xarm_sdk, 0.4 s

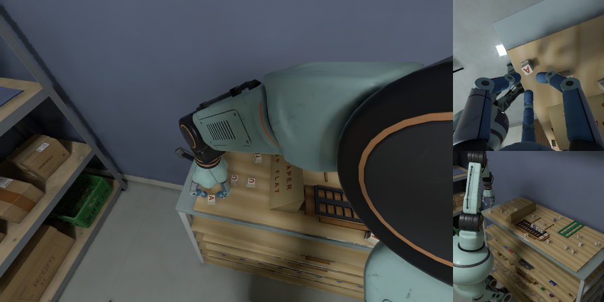R 321 323 952, 0 0 -100, 65 -76 1, 31, tips 0 -24 146, 21 11 146, -20 12 146. Base. Camera 48 225 1489, 61 12 -78, 20 -98 0
arm.set_servo_cartesian([321.0, 322.6, 951.6, 179.7, 0.0, 40.6])
arm.set_gripper_position(184)
arm.move_thumb(0.0, -23.5, 146.1)
arm.move_index(20.6, 11.1, 146.0)
arm.move_middle(-20.1, 12.0, 146.3)
base.move(0.0, 0.0, 0.0)

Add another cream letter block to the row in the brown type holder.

arm.set_servo_cartesian([320.9, 323.3, 947.8, 180.0, -0.3, 40.6])
arm.move_thumb(0.0, -23.2, 146.2)
arm.move_index(21.1, 10.8, 146.0)
arm.move_middle(-20.1, 12.1, 146.3)
